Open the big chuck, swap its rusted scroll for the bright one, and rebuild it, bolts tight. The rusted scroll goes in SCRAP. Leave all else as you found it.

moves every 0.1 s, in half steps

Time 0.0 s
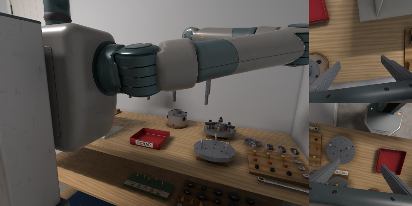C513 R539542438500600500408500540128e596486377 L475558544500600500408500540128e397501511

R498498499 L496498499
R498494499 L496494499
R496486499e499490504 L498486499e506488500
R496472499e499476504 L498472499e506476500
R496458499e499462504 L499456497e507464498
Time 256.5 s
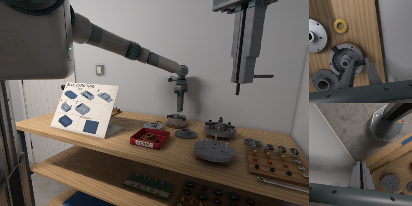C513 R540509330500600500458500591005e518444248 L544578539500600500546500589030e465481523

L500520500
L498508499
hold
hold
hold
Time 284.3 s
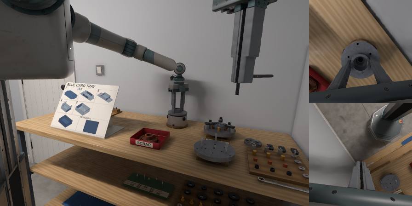C513 R540509330500600499458500591005e518444248 L539575527500600500584500554058e458477528

L496508499
L496504499
hold
hold
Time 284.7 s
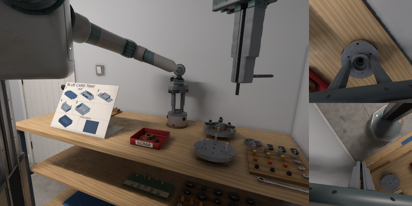C513 R540509330500600499458500591005e518444248 L539577527500600500584500554058e458478528

L498500499500500500524
hold
hold
hold
L496492500
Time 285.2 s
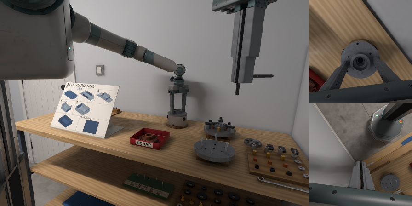C513 R540509330500600500458500591005e518444248 L539577526500600500584500554082e459478527

L496474500
L492454503500496500500
L479442509500488500500
L458442520500476500500
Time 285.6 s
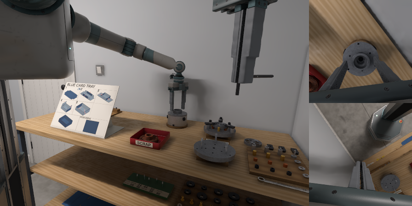C513 R540509330500600500458500591005e518444248 L538572527500600500584500555082e457475529

L426448542500462500500e429464541
L398458560500452500460e407470548
L378468573500444500460e385472550
L366476577500440500460e378480545
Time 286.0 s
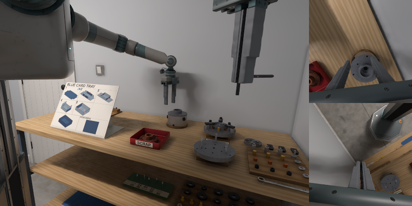C513 R540508330500600500458500591005e518444248 L523563536500600501566499575049e441469537

L362484580498438499473e372484539
L360488579497438501500e373488531
L360492579499438502500e380492523
L360494579499440502500e385494516
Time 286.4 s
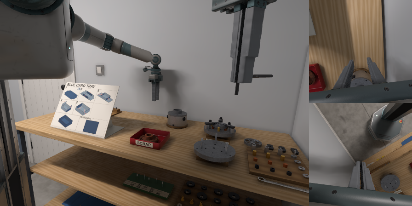C513 R540509330500600500458500591005e518444248 L500561550501600500535500594033e419467544

L362496580499440502500e383494509
L360500579500438500500e387492504
L360502579500438500500
L362502580500438500500
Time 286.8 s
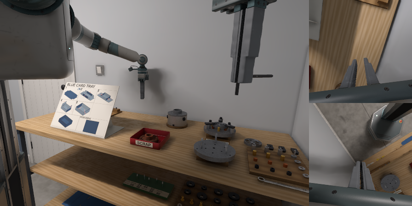C513 R540508330500600500458500591005e518444248 L477562564500600500499500600022e398465545

L362504580500438500500
L362508580500440500500
L361510578499440502500
L363512578499440502500
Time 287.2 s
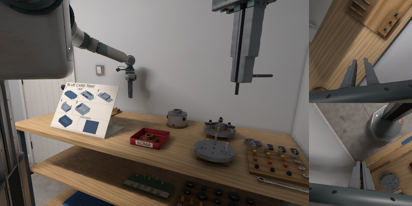C513 R540508330500600500458500591005e518444248 L453563577501600499464501593022e382464543

L363516578502438501500
L363522578502438501500
L363526578502438501500
L368532576502440501500
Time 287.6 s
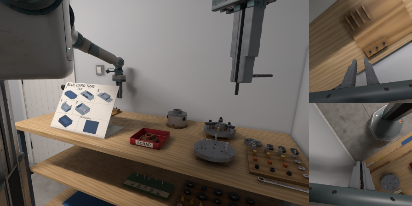C513 R540508330500600499458500591005e519444248 L430567591500600500433501574022e372464540

L379542569502442501500
L396550559502448501500
L423554544500458500500
L451554528502468501500
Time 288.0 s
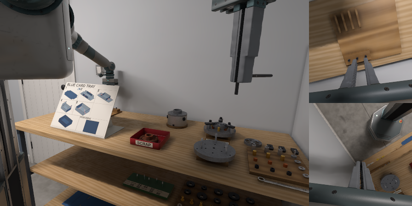C513 R540508330500600499458500591005e519444248 L413574601500600500414500552022e372465540

L473550513502480501500
L488540504
L496524500
hold
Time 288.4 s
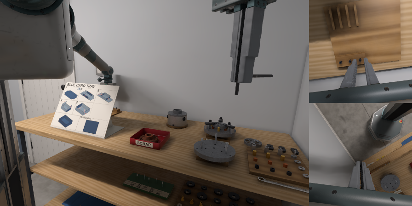C513 R540508330500600499458500591005e519444248 L409583604500600500409500541022e376468541

L499500497
hold
hold
hold
hold
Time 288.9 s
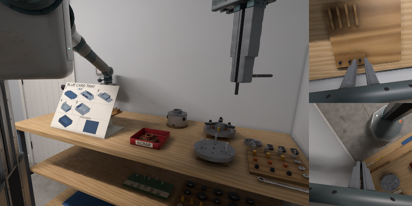C513 R540508330500600499458500591005e519444248 L409583604500600500409500541022e376468541

L501496498
L503496497
hold
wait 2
L499504497
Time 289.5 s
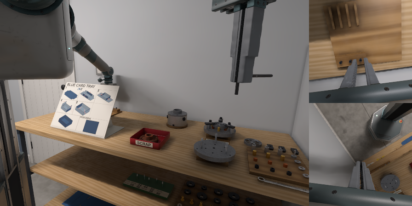C513 R540508330500600499458500591005e519444248 L409583604500600500409500541022e376468541

L498512499
L498520499
L499522497
L499520497
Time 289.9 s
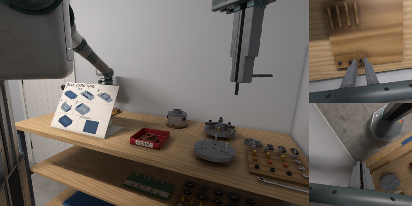C513 R540508330500600499458500591005e519444248 L409586604500600500409500541022e378470542

L499514497500500500500
L499508497
hold
hold
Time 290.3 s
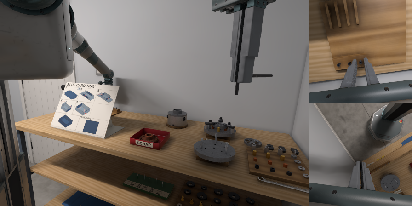C513 R540508330500600499458500591005e519444248 L409589604500600500409500541022e380471542

hold
L499496497500500500478
hold
hold
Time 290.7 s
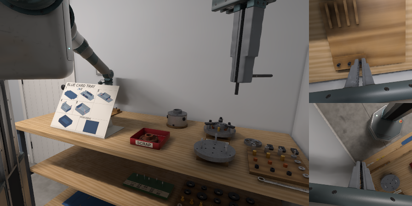C513 R540508330500600499458500591005e519444248 L409589604500600500409500541009e380471542

hold
L499496497
L499488497
L499476497
L499464497
L499456497
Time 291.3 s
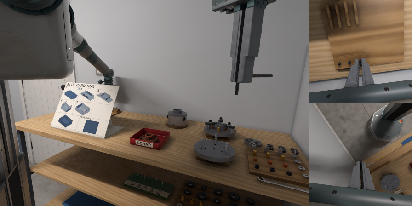C513 R540508330500600499458500591005e519444248 L409586604500600500409500541009e378470541

L501452498
L499450497
L499456497
L499462497
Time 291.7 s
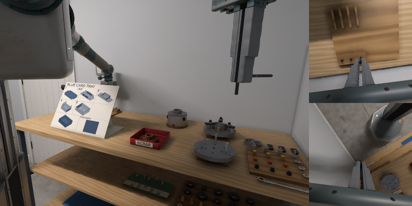C513 R540508330500600499458500591005e519444248 L409578604500600500409500541009e374466541

hold
hold
L499494497
hold
hold
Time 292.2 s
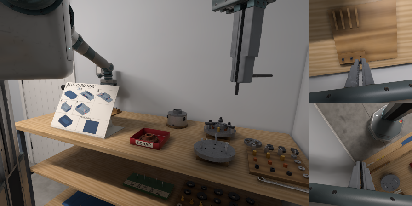C513 R540508330500600499458500591005e519444248 L409576604500600500409500541009e372466540

hold
L517486483500492500500
L537476465500482500500
L568468440500470500500
L588466422500460500500
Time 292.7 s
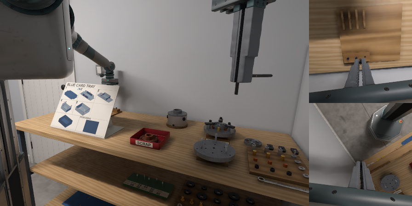C513 R540508330500600499458500591005e519444248 L414573600500600500406500533009e370464540

L609466411500454500500
L619468408500450500500
L625470409498448499500
L629472410498448499500
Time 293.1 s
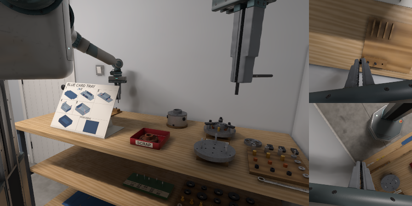C513 R540508330500600499458500591005e519444248 L434568585499600500400499506009e371464540

L632474411498448499500
L632476413500448500500
L633478416500448500500
L636478419501446498500e594512517
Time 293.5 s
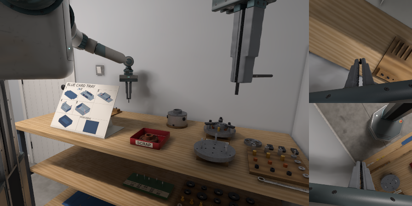C513 R540508330500600499458500591005e519444248 L456564571499600500403499476009e382466543

L637480422501446498500
L639480427501448498500
L639484429498448499500
L642486430498448499500
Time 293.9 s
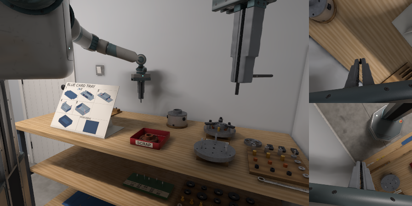C513 R540508330500600499458500591005e519444248 L477562560500600500413500451009e400468545

L642488432500448500500
L645490435501448498500e641514485
L643494439501448498500e643508478
L644498444501448498500e641514468
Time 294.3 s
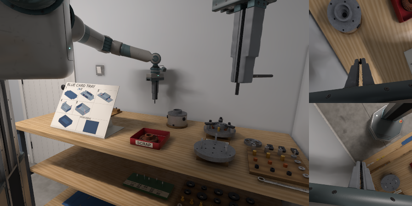C513 R540508330500600499458500591005e518444248 L505560547499600499435499424009e423471543

L630504451501454498500e634516463
L614512460501460498500
L586520471501468498500
L564526479501474498500
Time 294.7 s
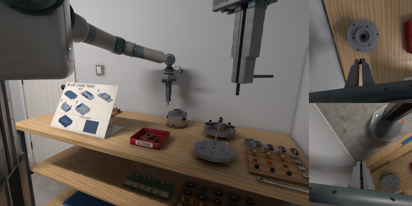C513 R540509330500600499458500591005e518444248 L526562540500600499456499410009e443473536

L537530488501482498500
L519532495501488498500
L507528498
L500522500
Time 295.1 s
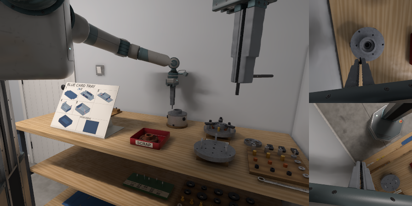C513 R540508330500600500458500591005e518444248 L531567538500600500464500407009e448477533

hold
hold
hold
L498498499
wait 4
L496500499
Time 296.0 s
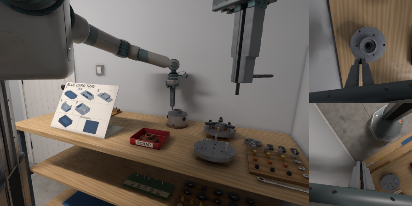C513 R540509330500600500458500591005e518444248 L531569539501600500464500407009e448478533

hold
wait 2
L497498501
L496500500
L496502500
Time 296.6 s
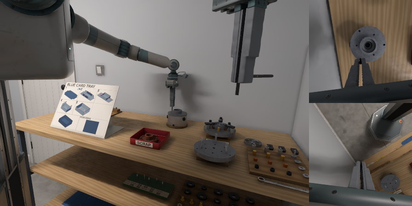C513 R540509330500600500458500591005e518444248 L531569539501600500464500407009e448478533

L496504500
L498504499
L498504499
hold
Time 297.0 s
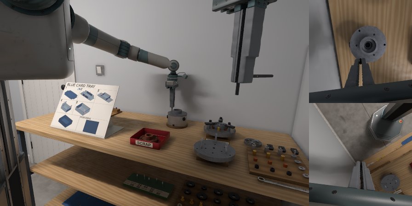C513 R540509330500600500458500591005e518444248 L531571539501600500464500407009e448479533

L498502499
hold
hold
hold
L498504499502498501500
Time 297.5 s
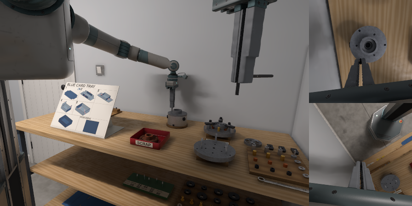C513 R540509330500600500458500591005e518444248 L531571539501600500464500407009e448479533

L498512499501494503500
L498520499499492502500
L498522499500492500500
L498522499501492498500
